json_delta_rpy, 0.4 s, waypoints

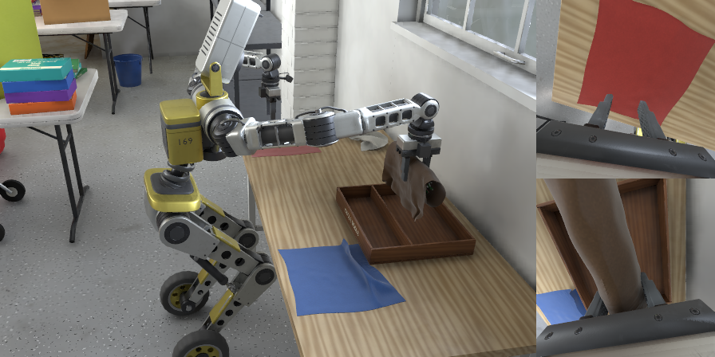R 525 -453 168, 0 0 -100, 99 -13 0, 47. L 327 284 111, 0 0 -100, 0 -100 0, 44. Base. Camera -268 -1612 866, 26 85 -47, 96 -30 0

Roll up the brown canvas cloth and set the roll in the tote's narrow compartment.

{"right": {"position": {"x": 5.7, "y": -1.8, "z": -28.0}, "rotation": {"roll": 0.0, "pitch": 0.0, "yaw": -0.1}, "grip": 0.34}, "left": {"position": {"x": 0.1, "y": 0.0, "z": -0.3}, "rotation": {"roll": -0.1, "pitch": -0.3, "yaw": 0.1}}}
